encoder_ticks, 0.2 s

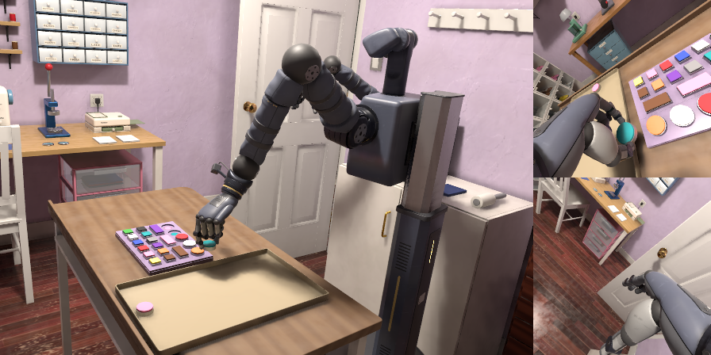R joints 84 44 -55 111 -117 102 -124, 541 -184 313, 0 0 -100, 100 0 0, 96, tips 15 -12 123, 21 106 124, 4 106 125, -13 107 122, -28 104 102. L joints 9 128 -74 123 38 -39 142, 185 641 70, -1 0 -100, -3 -100 0, 20, tips 15 -23 124, 15 -71 125, 6 -45 63, -10 -42 56, -22 -41 51. Torso joints 663. Camera -648 1389 616, 63 -72 -30, -74 -67 8
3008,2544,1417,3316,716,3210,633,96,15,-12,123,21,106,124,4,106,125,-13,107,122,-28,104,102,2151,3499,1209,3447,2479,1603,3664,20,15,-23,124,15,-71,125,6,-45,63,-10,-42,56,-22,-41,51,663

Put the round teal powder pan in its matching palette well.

3008,2544,1417,3315,717,3210,632,96,15,-12,123,21,106,124,4,106,125,-13,107,122,-28,104,102,2085,3460,1361,3418,2587,1540,3610,5,16,-34,122,16,-61,123,6,-45,63,-11,-42,57,-21,-41,51,663
